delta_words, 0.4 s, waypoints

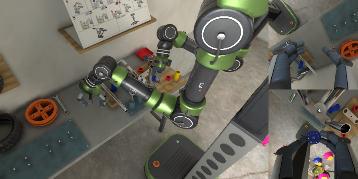R 136 712 670, -8 100 2, 10 -1 99, 34, tips 0 -26 145, 12 26 147, -12 25 147. L -159 726 516, 0 100 0, -100 0 -7, 49, tips 0 34 146, 12 -32 147, -12 -32 146. Base. Camera 960, 3 77 64, 100 -4 0

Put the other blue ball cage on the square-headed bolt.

R left 66 up 6 away 26 tipnear 1 ccw 8 tipright 4 close 14t500508498i500492498m500495499 L left 1t500500500i500499500m500500500 B500500500
